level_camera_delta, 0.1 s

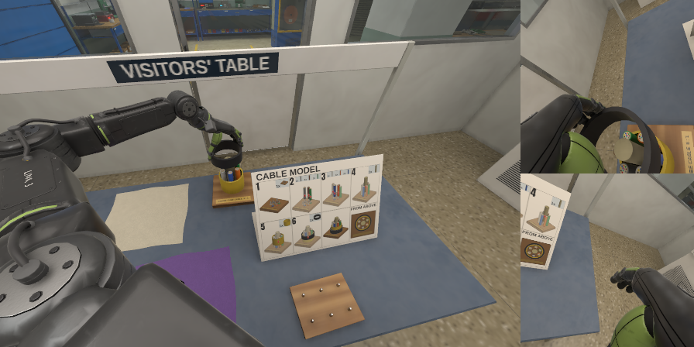R 482 304 81, 0 100 0, 34 0 94, 96, tips 15 -21 118, 21 115 119, 4 115 121, -12 116 117, -28 110 98. L -120 428 544, -1 100 -1, -75 -1 -66, 96, tips 15 21 118, 21 -108 123, 4 -107 125, -12 -102 122, -28 -102 103. Base. Head 30 45. Camera 1444, 0 71 71, 100 0 0

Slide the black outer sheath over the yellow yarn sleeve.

R500500500t500501500i500500500m500499500l499502498 L502501500t499493502i499512504m500503500r501502501l500499500
